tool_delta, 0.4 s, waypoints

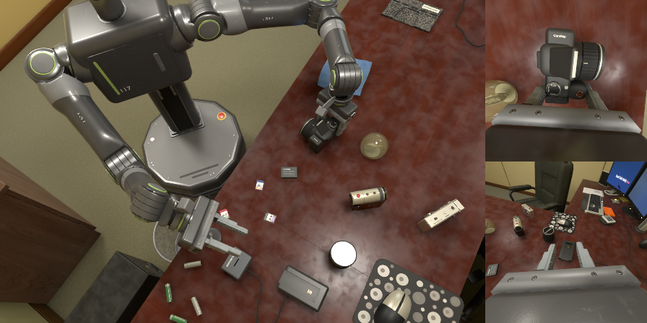R -106 759 143, 84 44 -33, -26 -20 -94, 40. L 153 967 540, -11 99 -10, -66 0 75, 69. Camera 1008, -11 91 40, 99 13 0

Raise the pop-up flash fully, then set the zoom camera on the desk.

R500500499 L500501503500500500522
